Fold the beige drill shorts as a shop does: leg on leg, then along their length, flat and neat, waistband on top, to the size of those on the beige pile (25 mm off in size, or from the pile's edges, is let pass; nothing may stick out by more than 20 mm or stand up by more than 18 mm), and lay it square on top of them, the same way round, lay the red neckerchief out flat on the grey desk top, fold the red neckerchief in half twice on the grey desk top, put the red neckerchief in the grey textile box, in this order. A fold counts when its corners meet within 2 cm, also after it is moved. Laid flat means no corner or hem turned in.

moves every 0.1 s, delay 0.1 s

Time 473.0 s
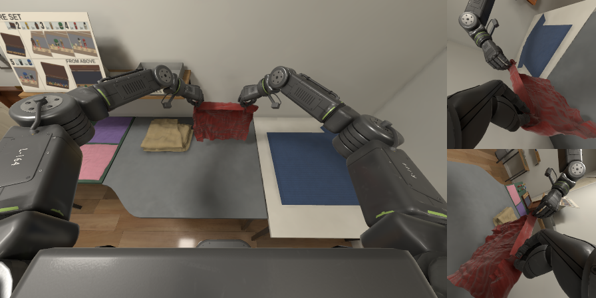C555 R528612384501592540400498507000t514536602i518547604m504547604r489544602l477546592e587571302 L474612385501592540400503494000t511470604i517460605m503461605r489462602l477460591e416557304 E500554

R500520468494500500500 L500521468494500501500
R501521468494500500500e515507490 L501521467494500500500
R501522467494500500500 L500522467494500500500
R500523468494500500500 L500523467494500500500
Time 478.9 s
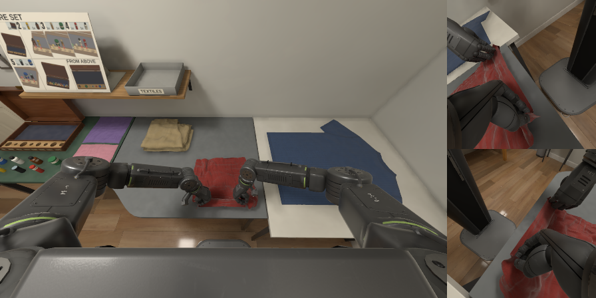C555 R528680300547583470412547492000t513537602i518548605m504548605r489543602l477545592e587600286 L475686300466593484406465499000t511470604i517460605m503461605r489462602l477460591e413592290 E500554

Rm500494498
hold
Rt502514494
hold
R502500499i500489496r500499500 L501499499
R507500496l500499500 L507499497500500499500
R513500494 L514498494500500498500
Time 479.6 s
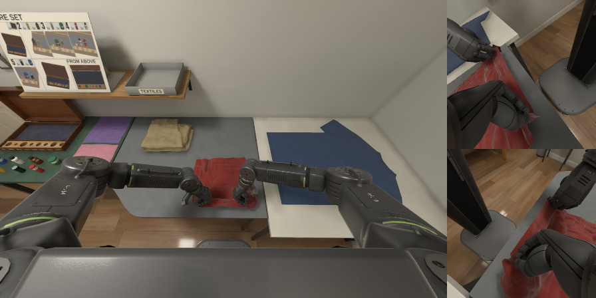C555 R529680300547583470412547492000t513537602i518548605m504547605r489543602l477545592e587600286 L476686300466593484406465499000t511470604i517460605m503461605r489462602l477460591e413592291 E500554

R517500492 L518498492500499497500
R518501491e513495496 L519498492500499497500
R515502492 L517498493
R511504494 L513499494500500498500
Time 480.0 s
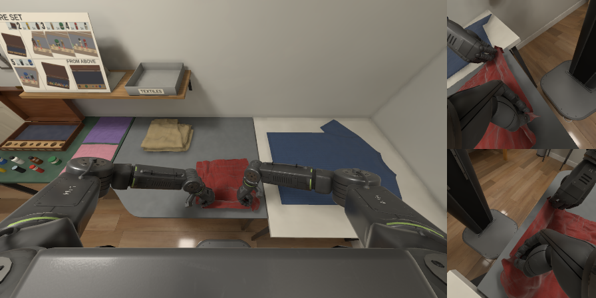C555 R534681298547583470412547492000t514537602i518548605m504547605r489542602l477544592e592598284 L482685298469594484405468499000t511470604i517460605m503461605r489462602l477460591e415594291 E500554

R507511496 L507502495
R505519496 L503506496
R499522497t501515493 L498507497
R494520499 L494506498
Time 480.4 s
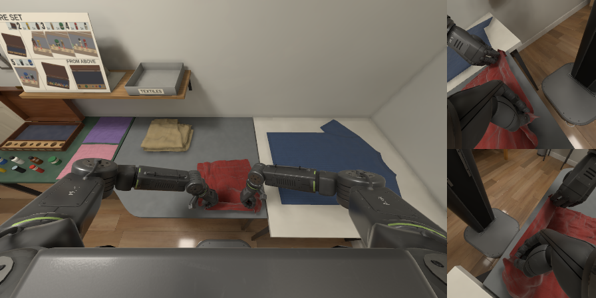C555 R537684296547583470412547492000t514537602i518548605m504547605r489542602l477544592e592599283 L484686297470594484405470499000t511470604i517460605m503461605r489462602l477460591e416595291 E500554

R487516500 L487504500
R481513500 L482503501
R479511501 L480503501
R480510501 L480503501
